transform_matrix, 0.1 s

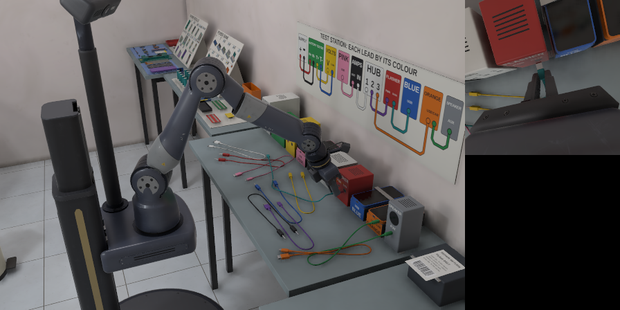R 597 -179 860, 43 1 -90, 2 -100 0, 13. Base. Camera -89 -1303 1638, 27 85 -45, 95 -32 -4
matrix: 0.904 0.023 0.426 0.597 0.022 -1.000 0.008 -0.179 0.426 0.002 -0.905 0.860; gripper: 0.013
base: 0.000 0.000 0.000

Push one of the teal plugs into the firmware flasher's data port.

matrix: 0.902 0.024 0.431 0.609 0.022 -1.000 0.008 -0.178 0.431 0.003 -0.902 0.859; gripper: 0.000
